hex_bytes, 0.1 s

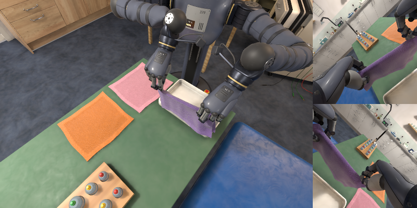R 15 462 393, -1 100 -1, -52 -1 -85, 0, tips 18 49 121, 24 56 126, 6 54 125, -10 43 56, -22 42 51. L 164 461 263, -1 100 -1, 76 1 65, 2, tips 17 -40 122, 23 -58 125, 6 -57 124, -10 -43 56, -22 -42 51. Base. Camera 679, 0 83 56, 100 0 0

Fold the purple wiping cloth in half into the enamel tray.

8017FB827800800800FFF800800800800800800800800800800800800800800800805805849800800800FFF800800800800800800800800800800800800800800800800800800
